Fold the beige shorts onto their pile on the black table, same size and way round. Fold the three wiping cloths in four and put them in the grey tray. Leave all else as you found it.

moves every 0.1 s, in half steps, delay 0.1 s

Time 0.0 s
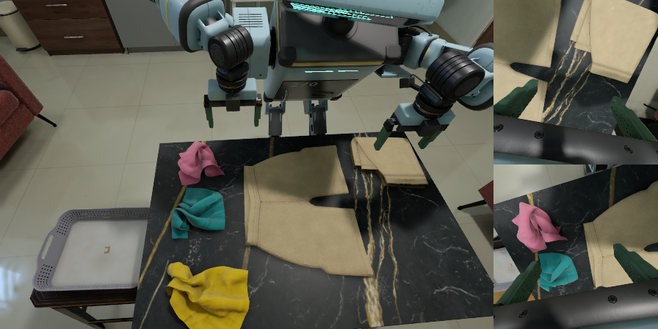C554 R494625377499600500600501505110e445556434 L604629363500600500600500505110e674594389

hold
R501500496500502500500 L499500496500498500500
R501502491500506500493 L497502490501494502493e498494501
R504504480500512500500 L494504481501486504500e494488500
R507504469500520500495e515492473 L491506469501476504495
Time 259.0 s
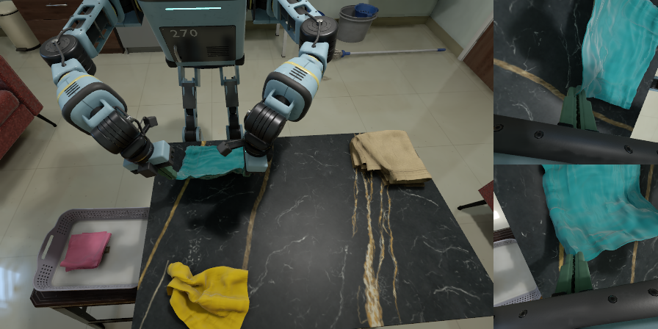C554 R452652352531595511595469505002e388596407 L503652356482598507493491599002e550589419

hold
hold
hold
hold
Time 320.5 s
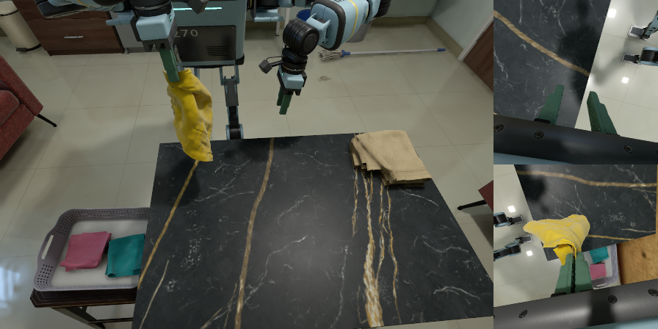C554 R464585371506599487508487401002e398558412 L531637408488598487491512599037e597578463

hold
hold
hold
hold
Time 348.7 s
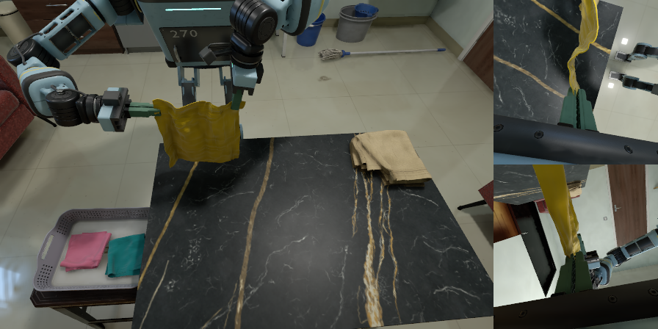C554 R450613377599511508492500600002e344612429 L496611381481598498492500600002e561552435

hold
hold
hold
hold
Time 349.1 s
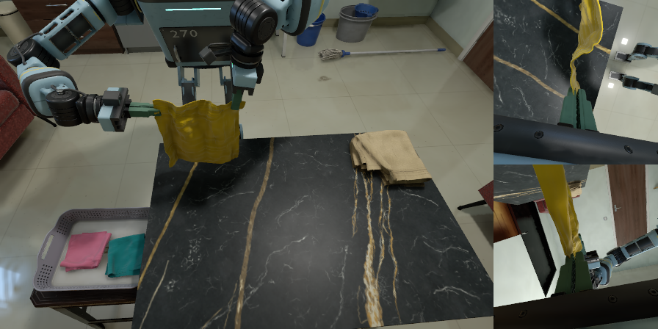C554 R450613377599511508492500600002e344612429 L496611381481598498492500600002e562552435

hold
hold
hold
hold
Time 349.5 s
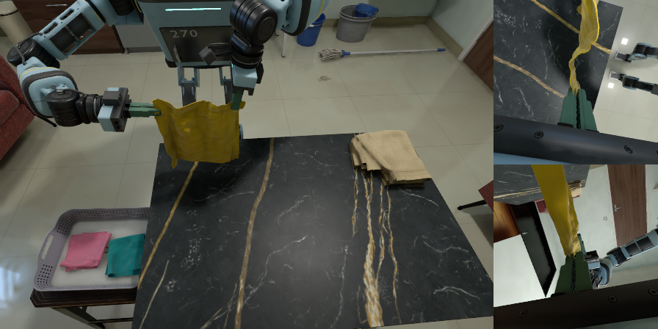C554 R450613377599511508492500600002e344612429 L496611381481598498492500600002e562552435

hold
hold
hold
R500500500500500500490
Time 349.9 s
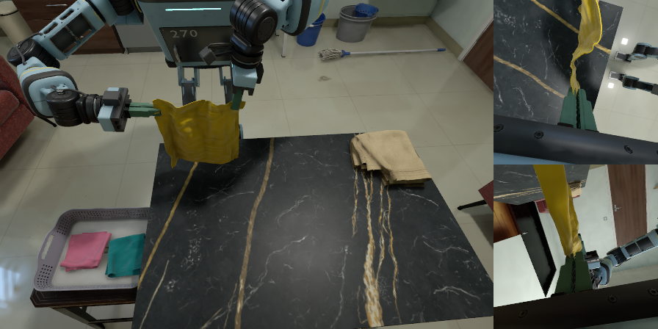C554 R450613377599511508492500600002e344612429 L496611381481598498492500600002e562552435

hold
hold
hold
hold
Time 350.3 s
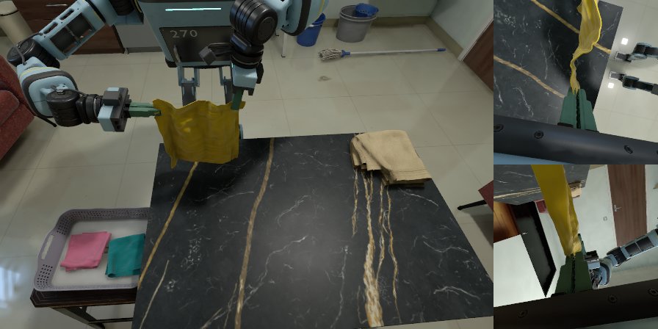C554 R450613377599511508491500600002e344612429 L496611381481598498492500600002e562552435

hold
hold
hold
hold
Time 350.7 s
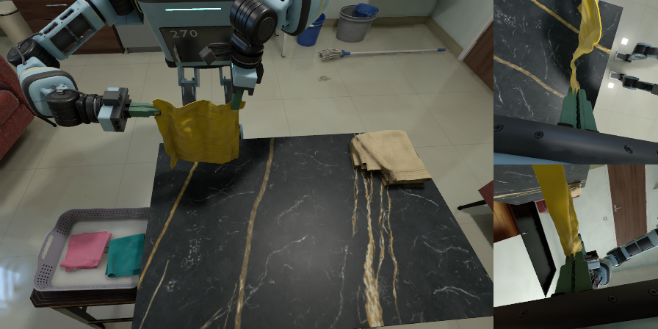C554 R450613377599511508491500600002e344612429 L496611381481598498492500600002e562552435

R498500500 L502500500
R496500499 L504498500
R494500499500500498500 L506498501
R494500499
R494502501 L504500501
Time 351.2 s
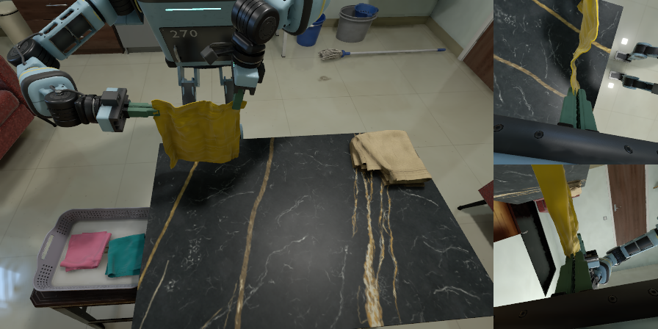C554 R449613376599511509491500600002e344612430 L496611381481598498492500600002e562552436

R494502501500500498500 L506500499
R494500501 L506498499
R494500499 L506498501500498502500
R494500499 L504498501
